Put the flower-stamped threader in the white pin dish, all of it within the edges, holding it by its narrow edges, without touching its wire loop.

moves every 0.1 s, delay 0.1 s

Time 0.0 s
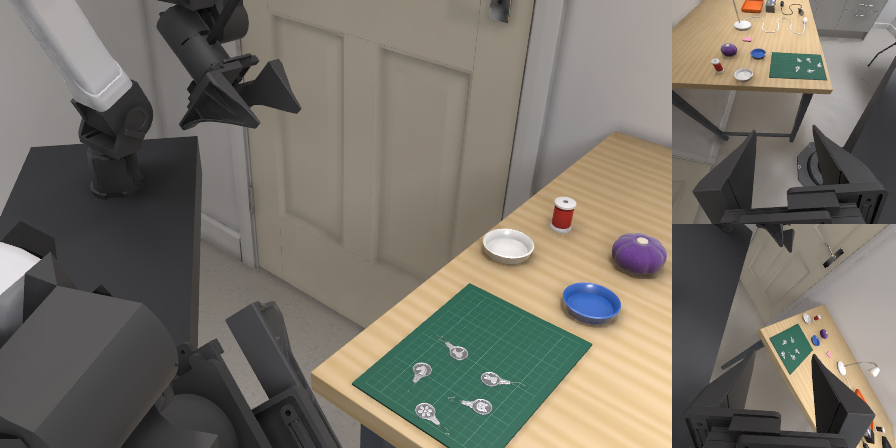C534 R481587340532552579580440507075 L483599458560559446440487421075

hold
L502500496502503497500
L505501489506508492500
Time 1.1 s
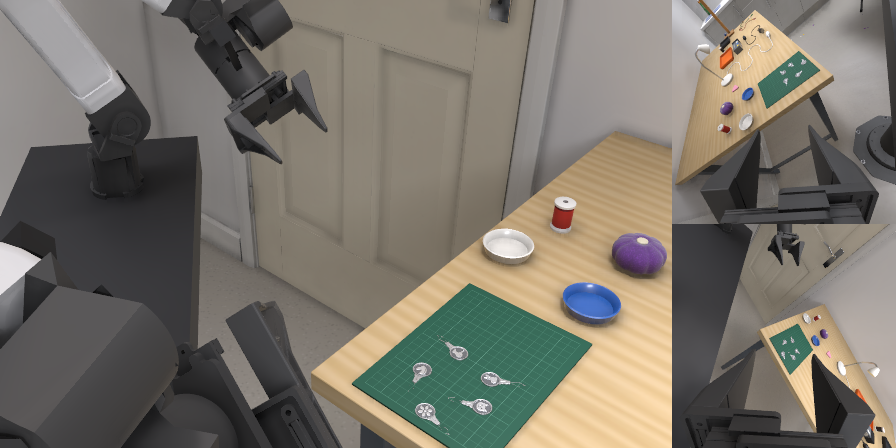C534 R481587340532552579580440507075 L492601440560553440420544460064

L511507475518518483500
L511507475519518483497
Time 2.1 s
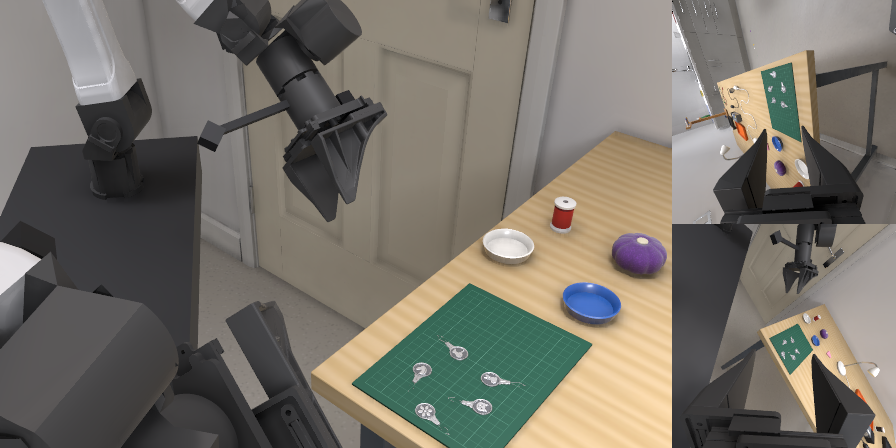C534 R481587340532552579580440507075 L502608414551561440461579548046

L511509475520521488500
L511509476519521489496
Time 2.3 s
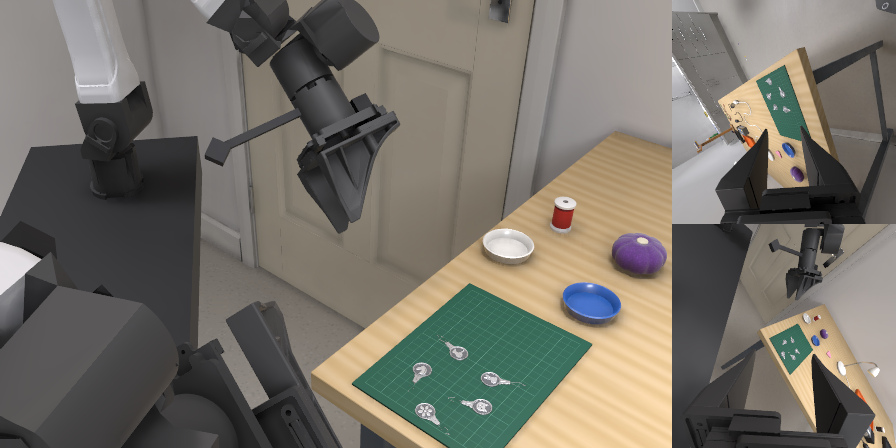C534 R481587340532552579580440507075 L504609409547566441476574563043

L511510476520522490500
L510509477520523491496
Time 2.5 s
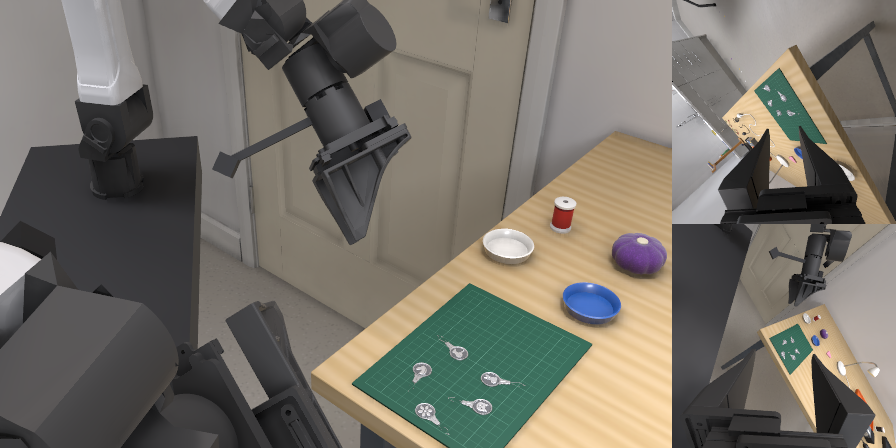C534 R481587340532552579580440507075 L507611404544569443492566574039

L508509477519524492500
L508510477519524492497
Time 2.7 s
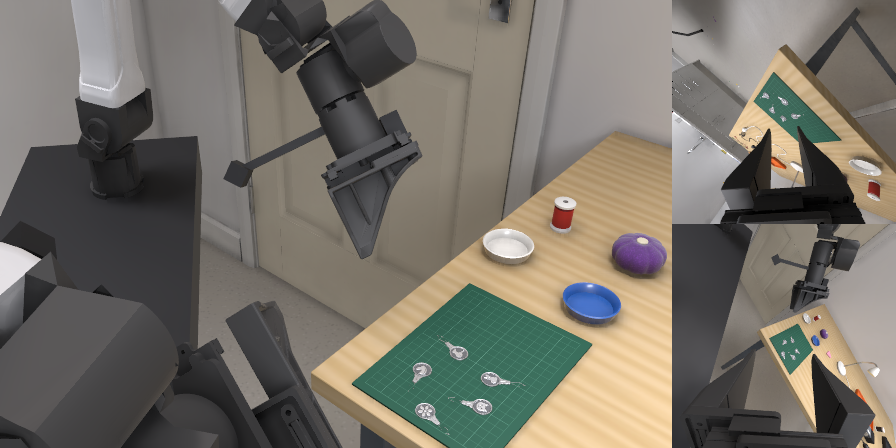C534 R481587340532552579580440507075 L509613400540574446508555583035

L508511478519524493500
L509512478519525494496
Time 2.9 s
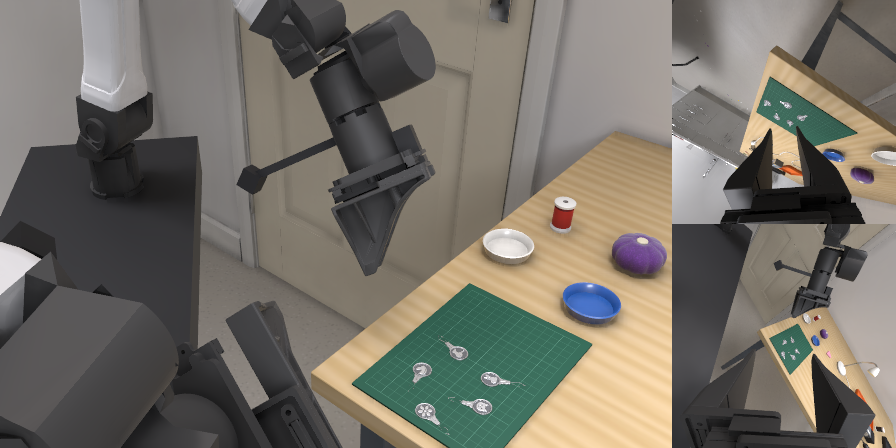C534 R481587340532552579580440507075 L510614395536579450525544586032

L509512478519525495500
L509511478519525496500
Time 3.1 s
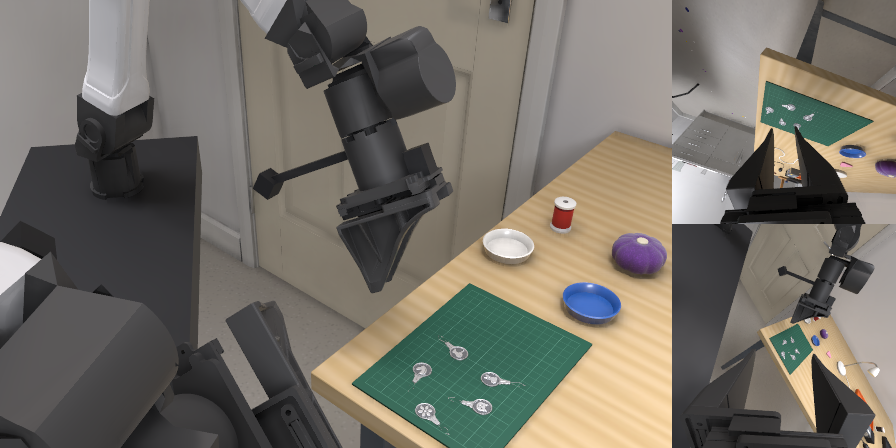C534 R481587340532552579580440507075 L512616391531583454541531585028

L508511479518526498500
L508513480518527499500
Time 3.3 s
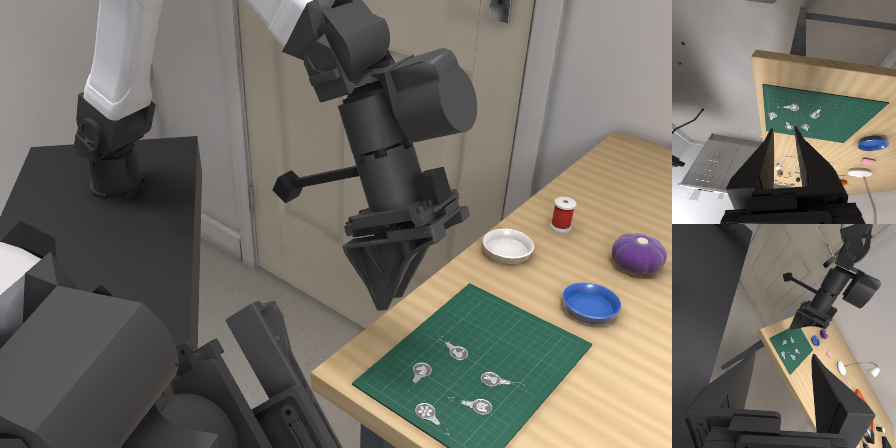C534 R481587340532552579580440507075 L514618387527588460556519580028

L507514481517526499500
L506515482516525500500
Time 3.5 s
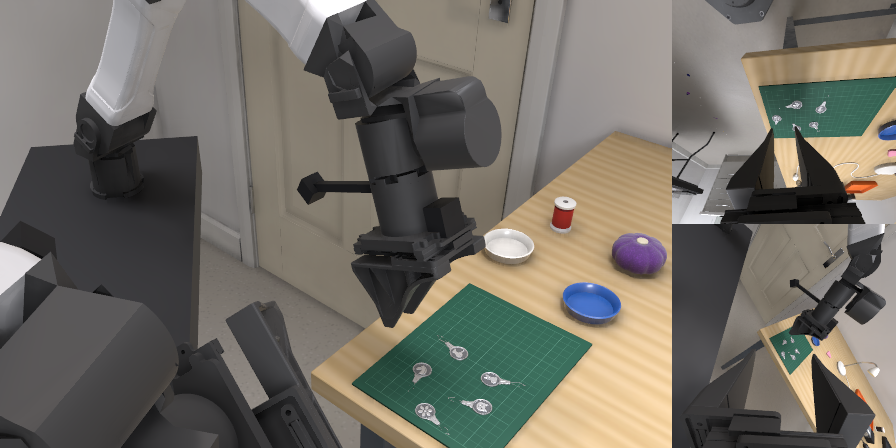C534 R481587340532552579580440507075 L516621383521592466570510570028

L508517479512518501500
L510520475506509501500
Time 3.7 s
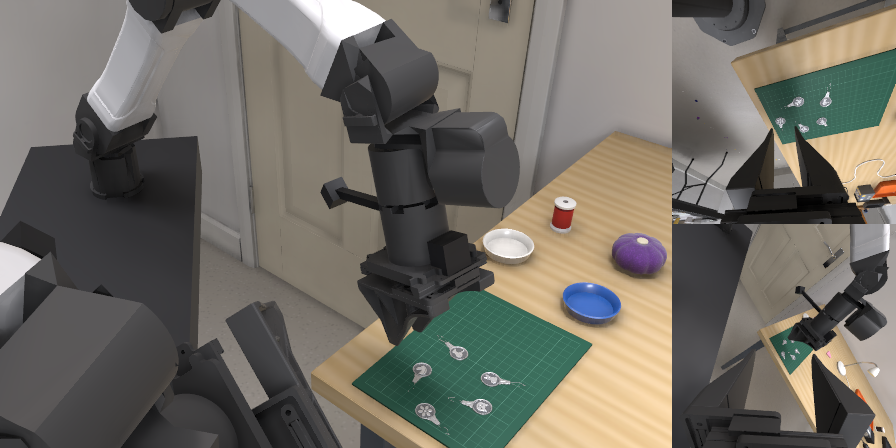C534 R481587340532552579580440507075 L518623379516595473581503559028

L510521477
L507520483
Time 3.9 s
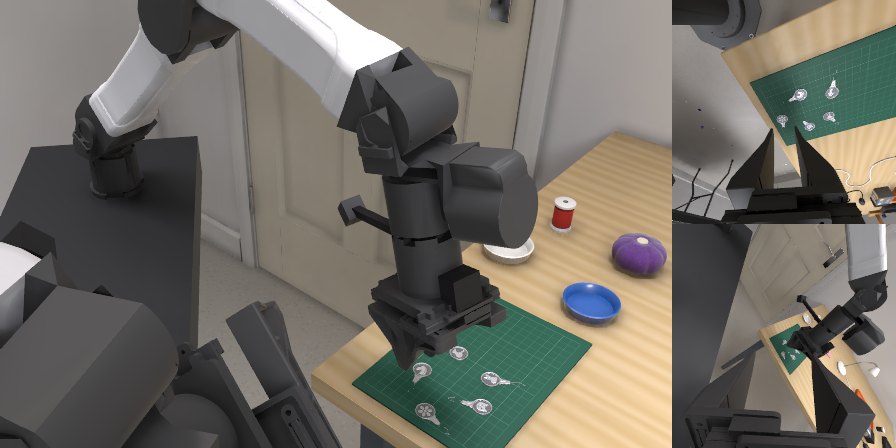C534 R481587340532552579580440507075 L520627374515595474583501555028

L504514490
hold
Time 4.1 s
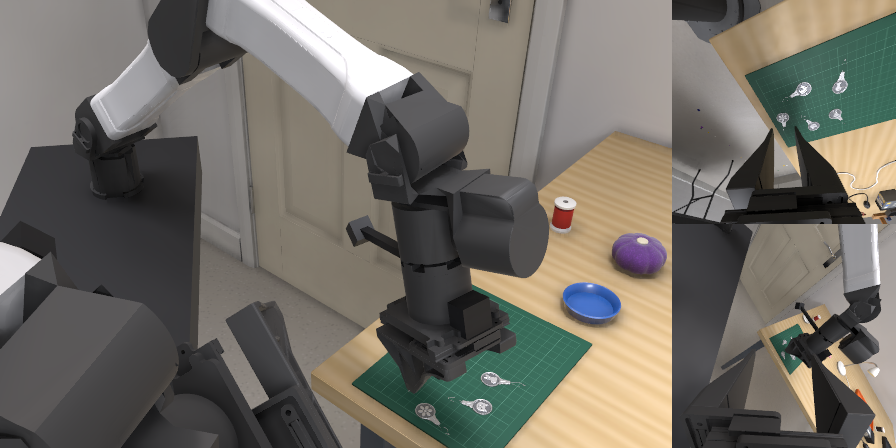C534 R481587340532552579580440507075 L521630371515596474584502555028

hold
L499502500
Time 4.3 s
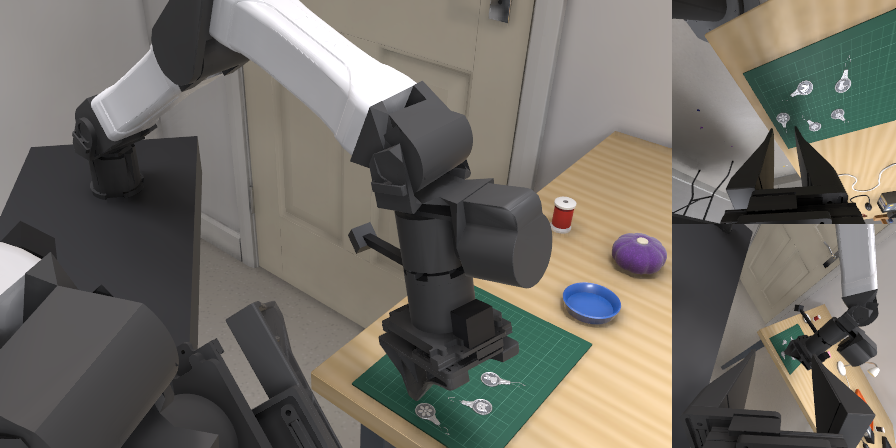C534 R481587340532552579580440507075 L522631370515596474584502555028

hold
L500506499500500501500
L501511498499501502500
L500513497
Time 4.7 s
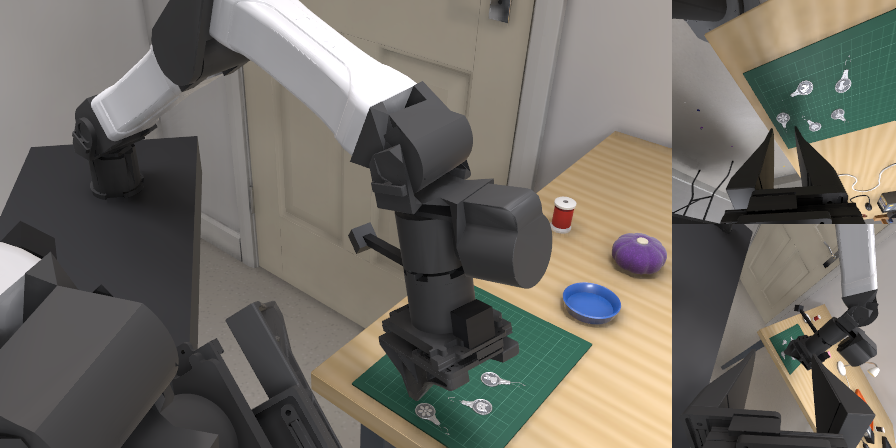C534 R481587340532552579580440507075 L522631370515596474583502555028

L500513498498501501500
L501512499
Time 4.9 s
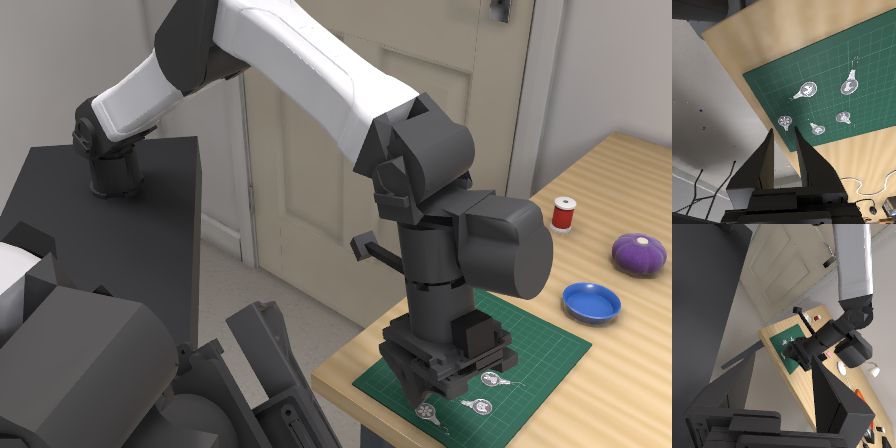C534 R481587340532552579580440507075 L522634370513596474584504554028

L501512501
L501509501500500501500
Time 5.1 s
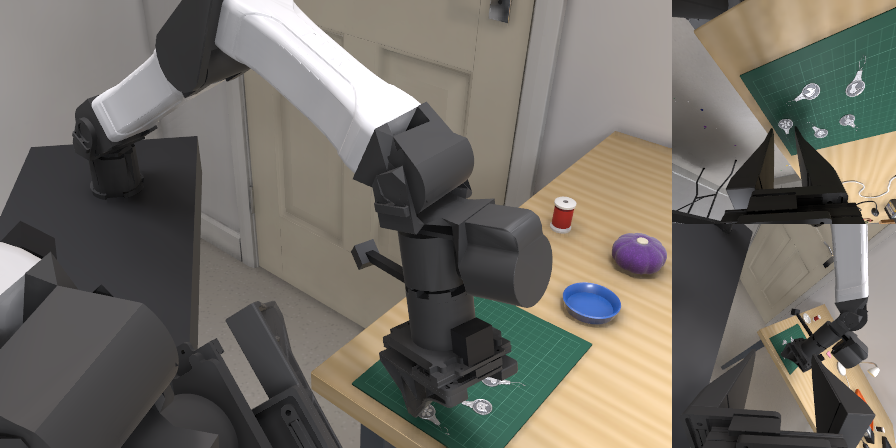C534 R481587340532552579580440507075 L522636369513595472584504554028

L501508501
L501507500
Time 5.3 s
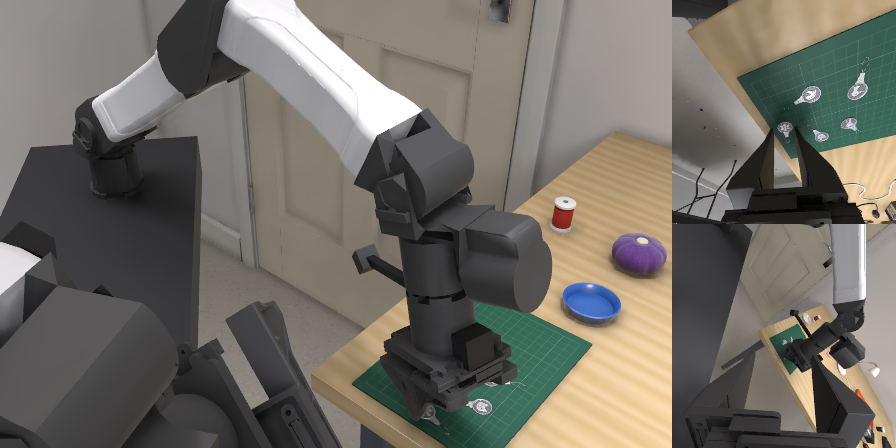C534 R481587340532552579580440507075 L522637370513595472584505554028

L501506500500500500494
hold
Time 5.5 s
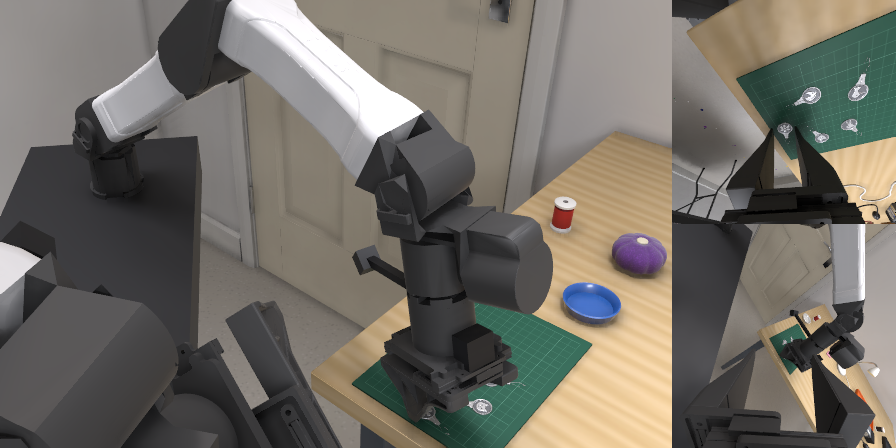C534 R481587340532552579580440507075 L522637369512595472584505554028

L500507501
hold
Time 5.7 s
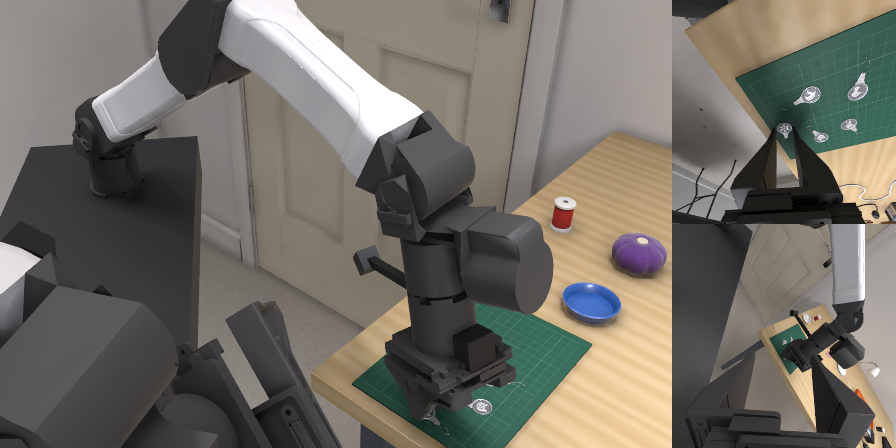C534 R481587340532552579580440507075 L522637369513595472584505554022

hold
L500507501500500501497
hold
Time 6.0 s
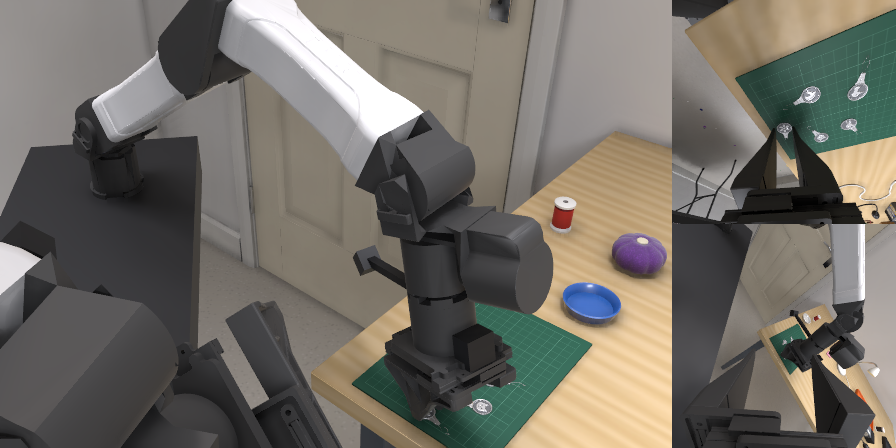C534 R481587340532552579580440507075 L523637369513595472584505554019

L499507500500500501497
hold
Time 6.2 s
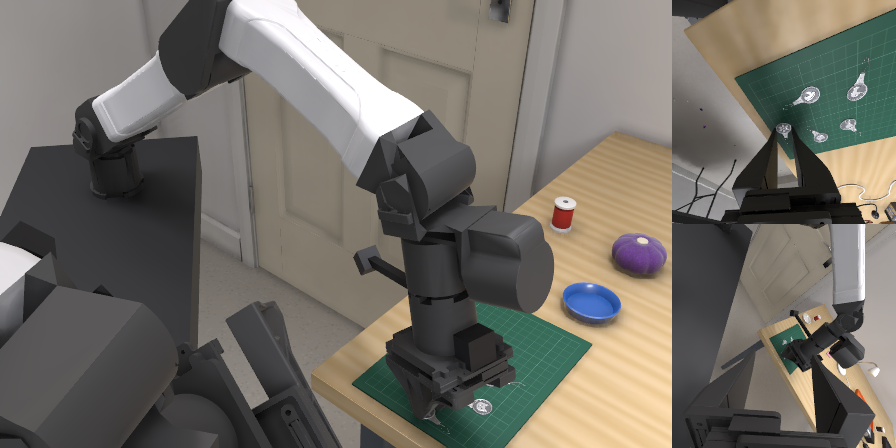C534 R481587340532552579580440507075 L523637369513595472584505554019

L499506501501500501490
L499507501501500501490
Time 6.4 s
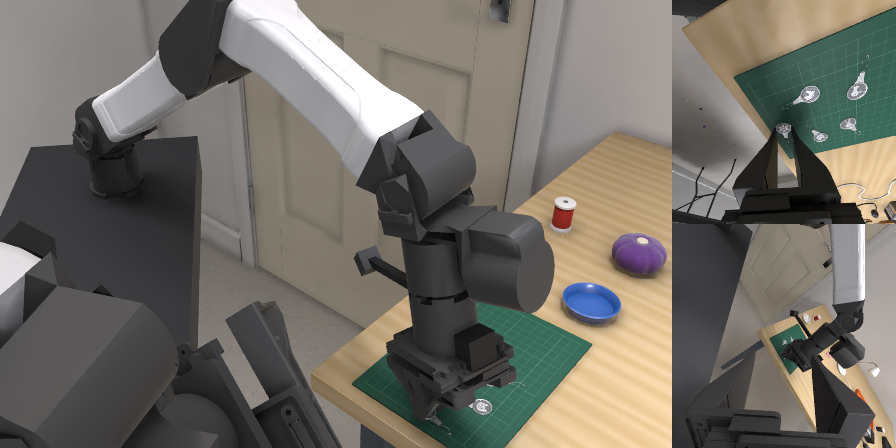C534 R481587340532552579580440507075 L523637369513595472584505554019

hold
hold
hold
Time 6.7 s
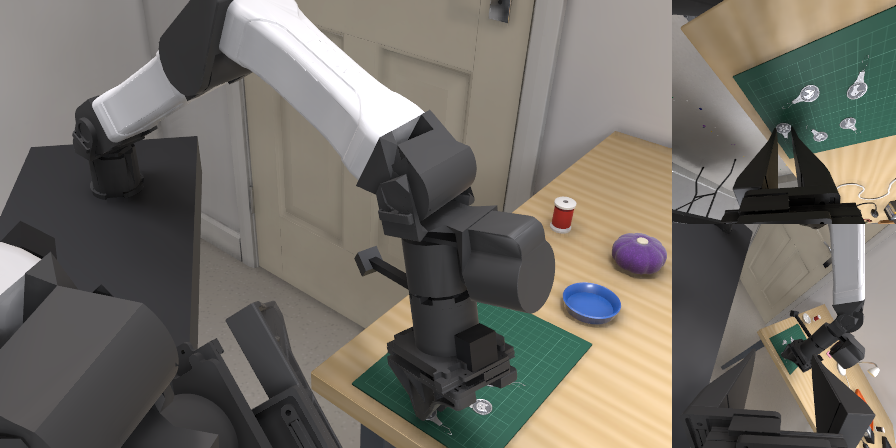C534 R481587340532552579580440507075 L523637369513595472584504554019

hold
L500496499500500500500
L500492499
L500490501
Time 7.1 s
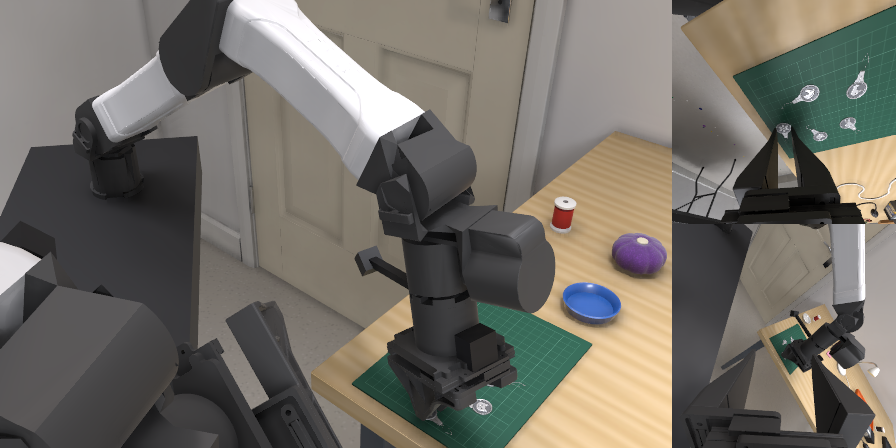C534 R481587340532552579580440507075 L523637369514595471584504554019

L500488501
L502485501
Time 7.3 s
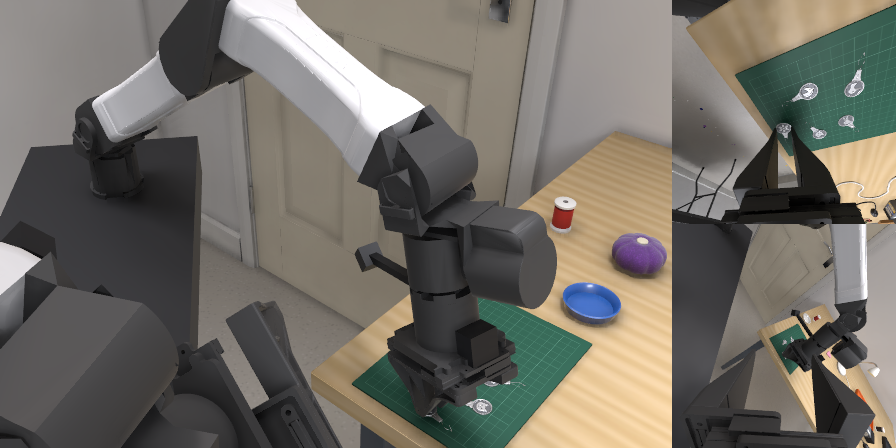C534 R481587340532552579580440507075 L523636369513595472584505554019

L503485501
L503488501
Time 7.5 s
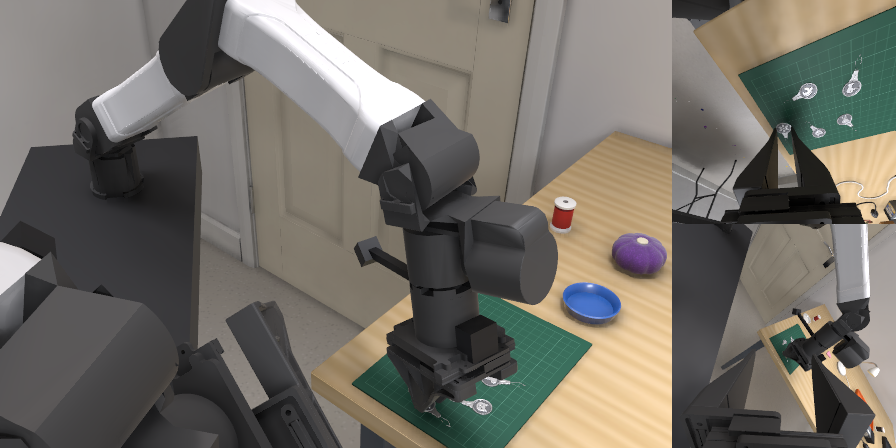C534 R481587340532552579580440507075 L523634370512595472584505554019

L503492500
hold
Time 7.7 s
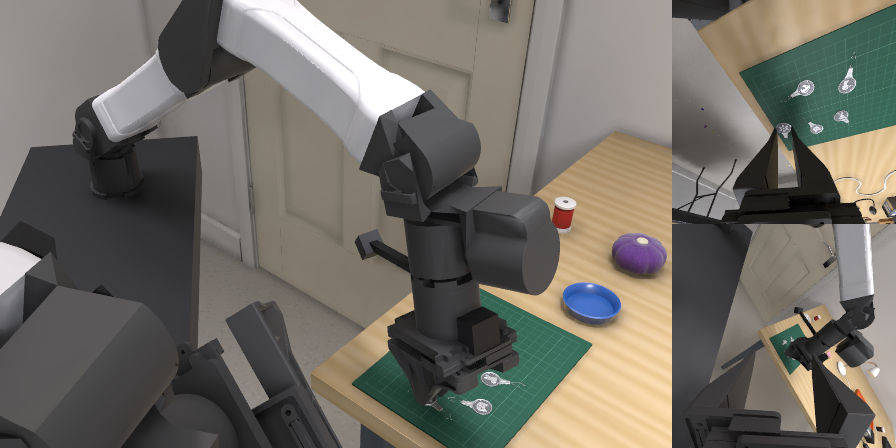C534 R481587340532552579580440507075 L523632370513595472584505554019

hold
hold
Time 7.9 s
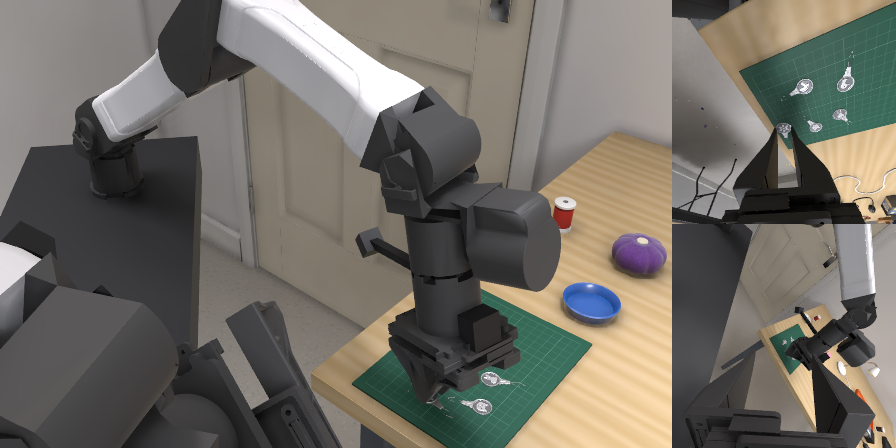C534 R481587340532552579580440507075 L523632370513595472584505554019

L507493511
L512490524499500499500
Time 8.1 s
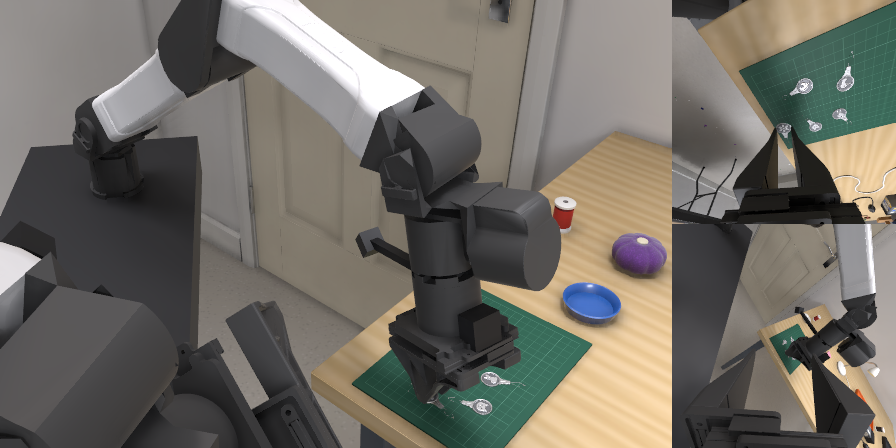C534 R481587340532552579580440507075 L523632370513595472584505554019

L517488537
L520488546499500499500
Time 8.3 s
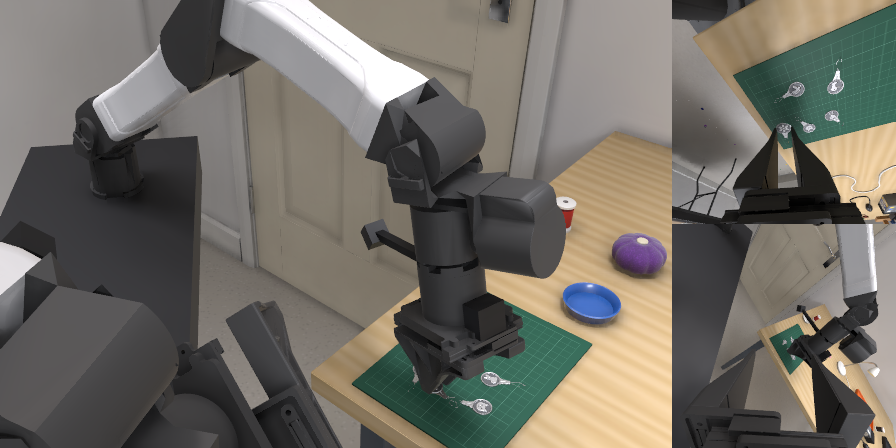C534 R481587340532552579580440507075 L525630374513595472584504554019

L523491551
L524494554
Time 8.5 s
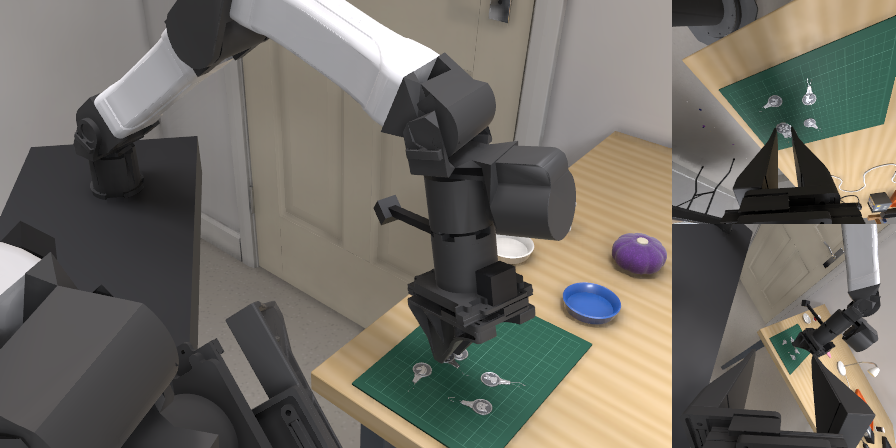C534 R481587340532552579580440507075 L530628383514595471584504554019

L525495554499500499500
L523495553
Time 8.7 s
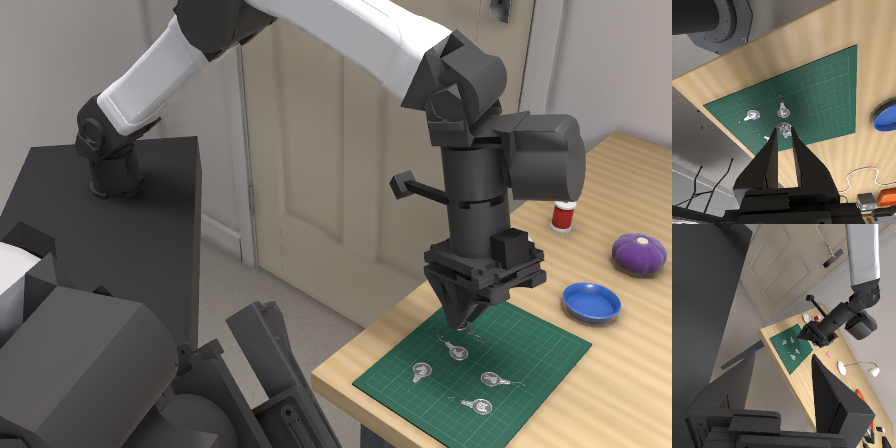C534 R481587340532552579580440507075 L535628394514595471584504554019

L522498555499500499500
L521500556
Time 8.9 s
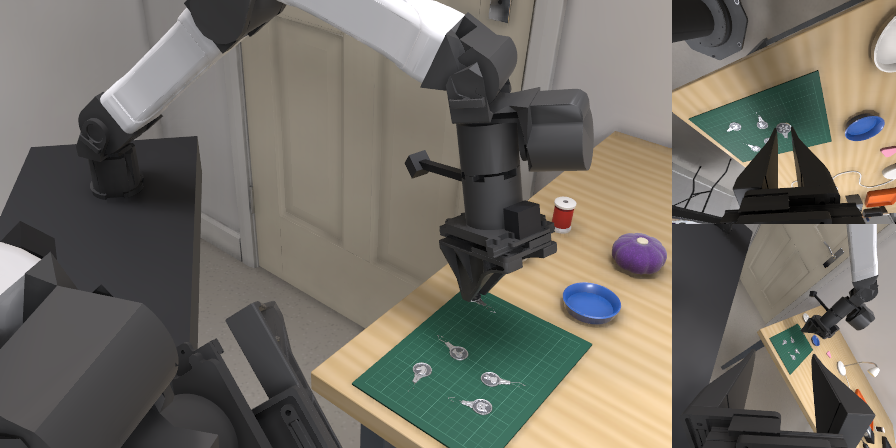C534 R481587340532552579580440507075 L540627405515595471584504554019

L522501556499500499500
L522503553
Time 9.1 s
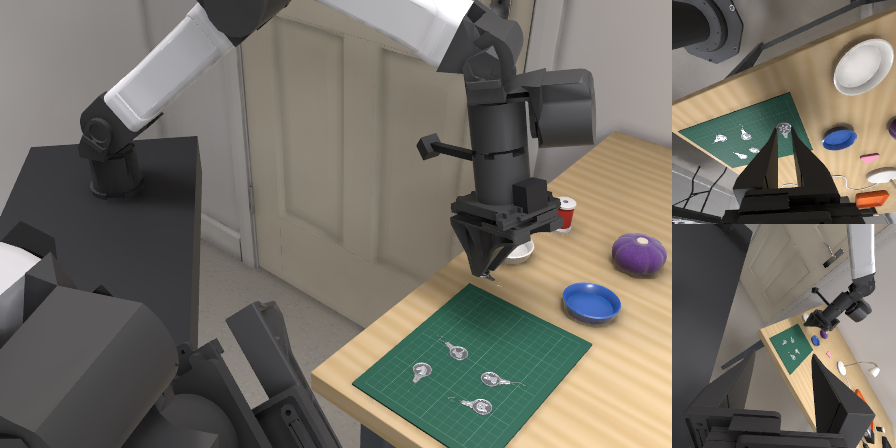C534 R481587340532552579580440507075 L544628416515594471584503554019

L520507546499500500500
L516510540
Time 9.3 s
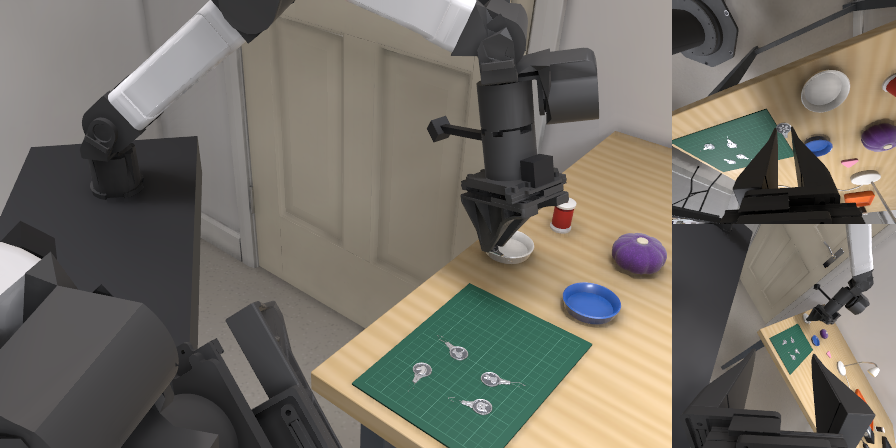C534 R481587340532552579580440507075 L549628426516594470584503554019

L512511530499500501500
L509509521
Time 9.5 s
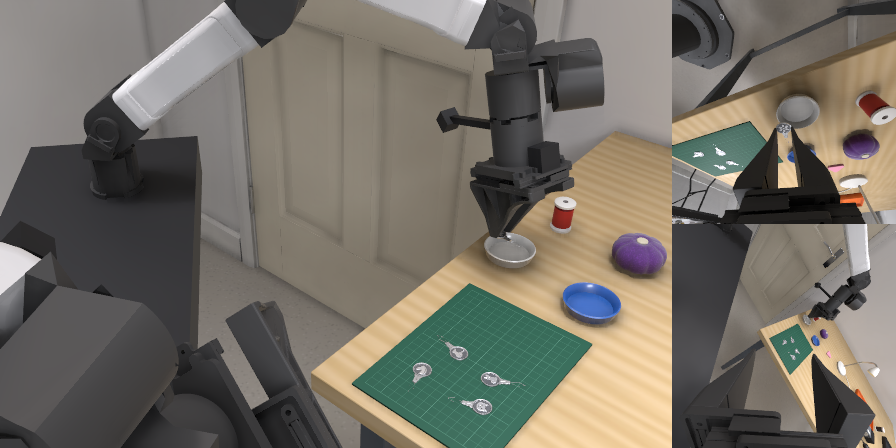C534 R481587340532552579580440507075 L553629434517594470584503554019

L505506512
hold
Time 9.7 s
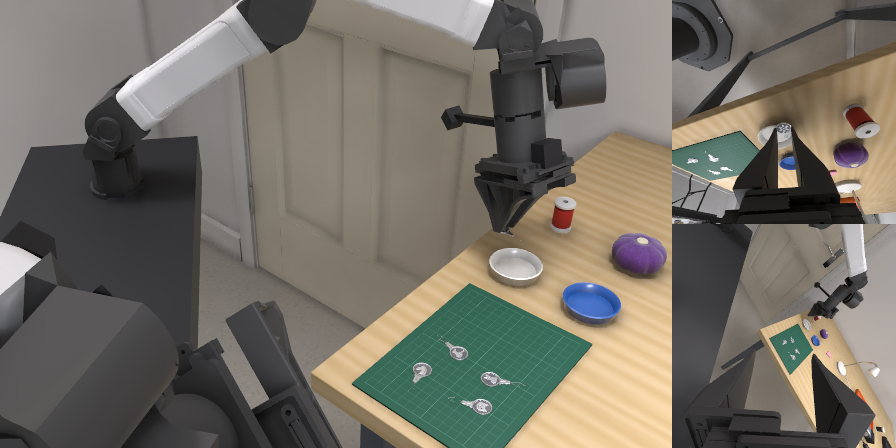C534 R481587340532552579580440507075 L555631439516594469584503554019

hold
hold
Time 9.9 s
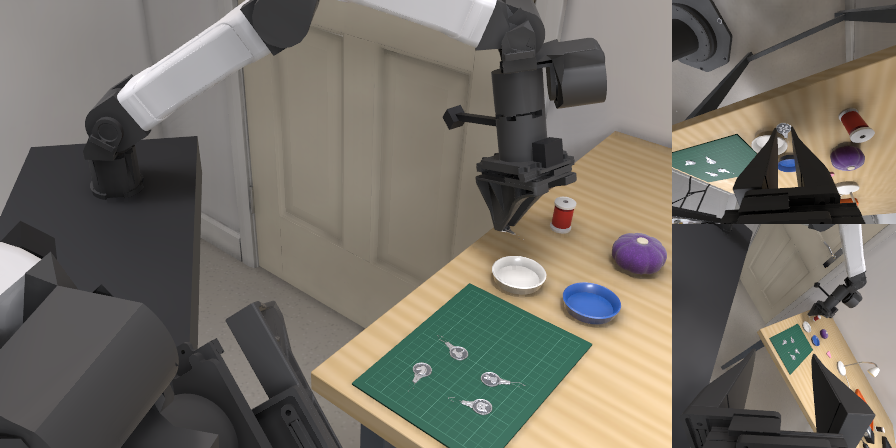C534 R481587340532552579580440507075 L555631440516594469584503554019

L500498485
L501496471500500500500
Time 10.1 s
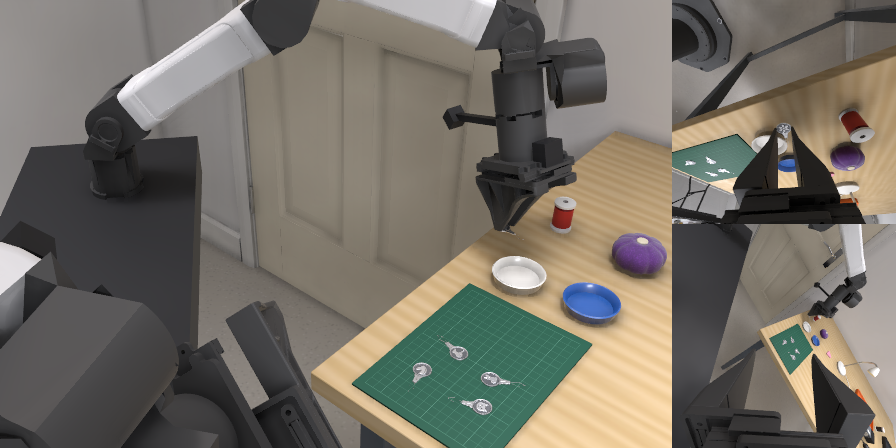C534 R481587340532552579580440507075 L555631440516594469584503554019

L502497464
L501500467
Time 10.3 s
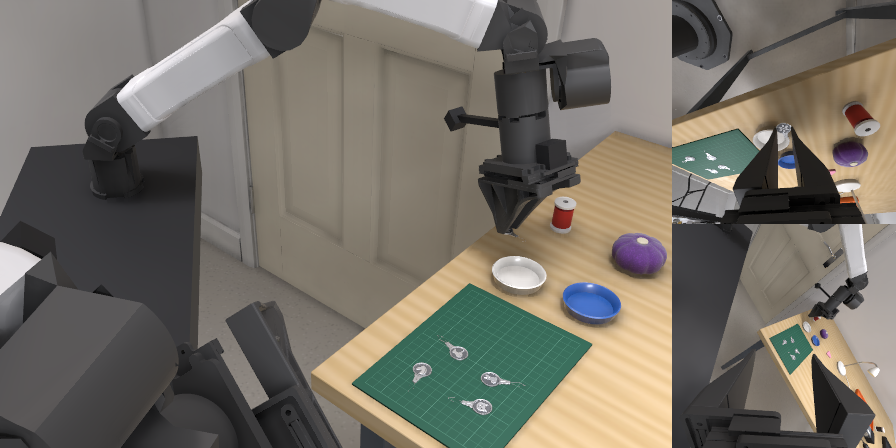C534 R481587340532552579580440507075 L556630435517594469584503555019

L500505475
L500508483
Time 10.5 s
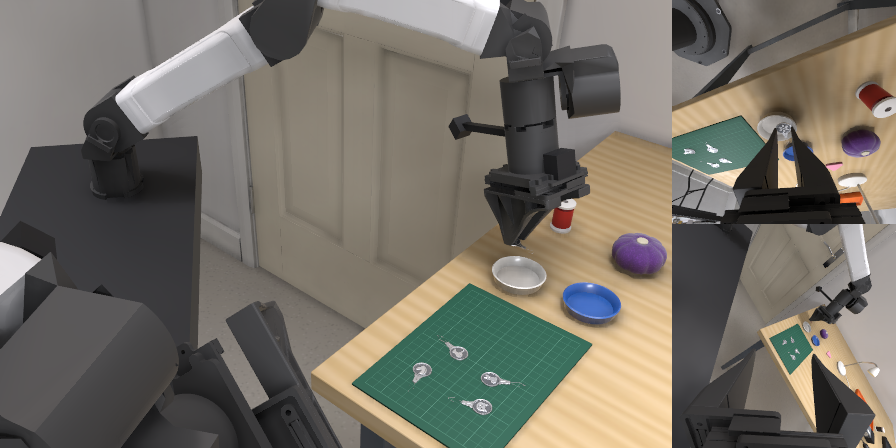C534 R481587340532552579580440507075 L556630428517594469584503554019

L499507490
L500504496501500500500
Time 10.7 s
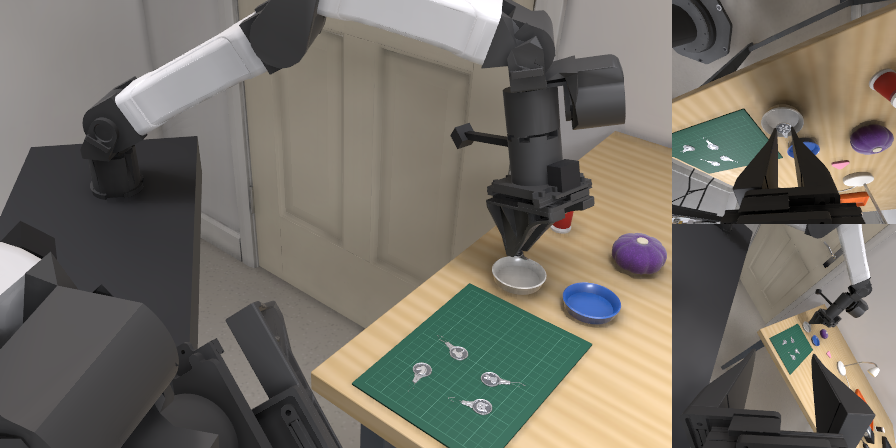C534 R481587340532552579580440507075 L556631425517594469584503554019

hold
hold
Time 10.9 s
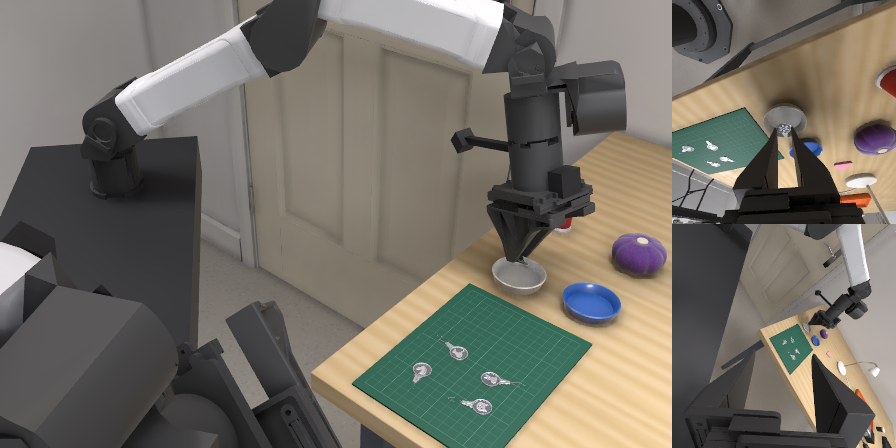C534 R481587340532552579580440507075 L556631424517594469584503554019

hold
L498507501500500501500
L497512503
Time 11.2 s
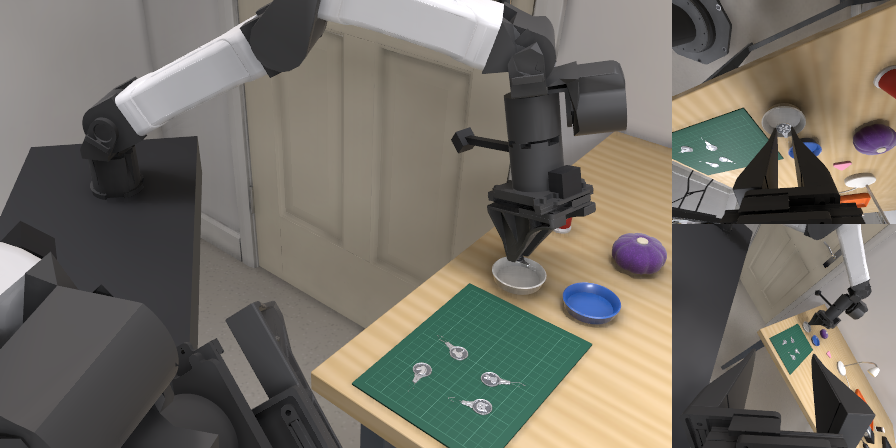C534 R481587340532552579580440507075 L556631424517594470584502554019

L496515502
L497512502
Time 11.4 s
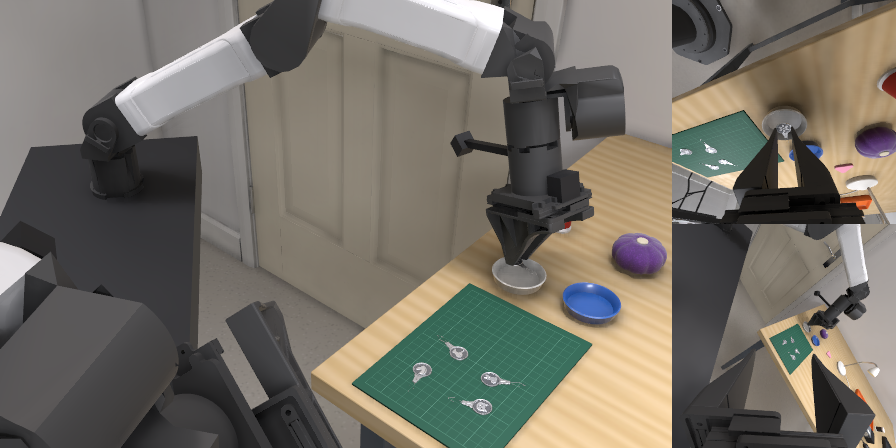C534 R481587340532552579580440507075 L556633424516594470584503554019

L500506502499500500500
L501503502
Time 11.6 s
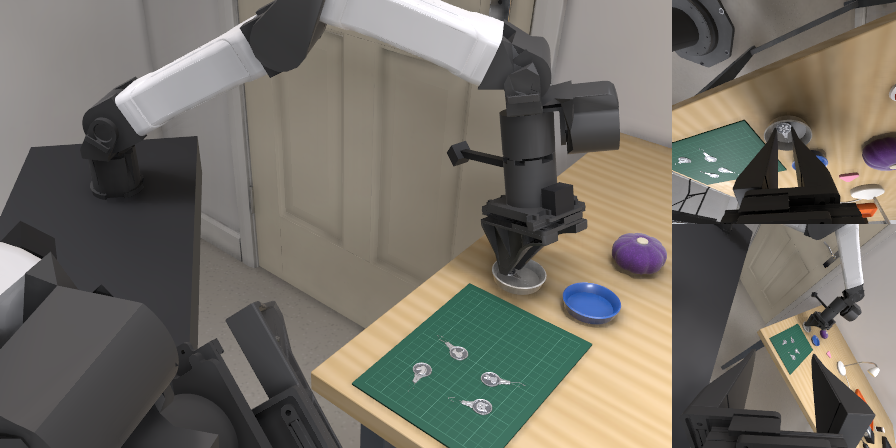C534 R481587340532552579580440507075 L554637425515594470584504554019

L501503502
L500505501
